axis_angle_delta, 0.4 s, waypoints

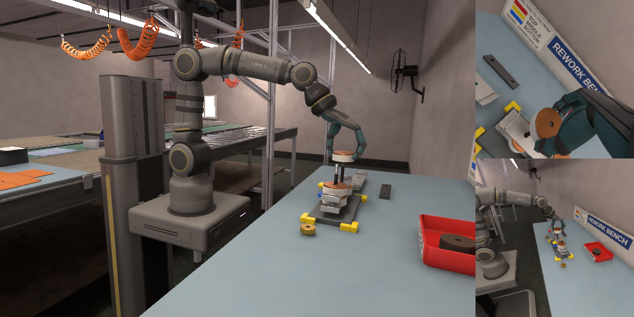R 483 64 132, 0 0 -100, 100 0 0, 43, tips 12 9 105, 18 65 105, 3 63 105. Base. Camera 582 -698 258, -45 87 -19, 89 46 0

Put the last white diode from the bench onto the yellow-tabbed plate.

position: -0.1 -0.1 -4.1; rotation: 0.49 0.87 0.08 0.1; gripper: 2.8; thumb: 0.1 2.0 -0.3; index: -0.1 -1.4 -0.3; middle: 0.1 -0.8 -0.2
base: 0.0 0.0 0.0
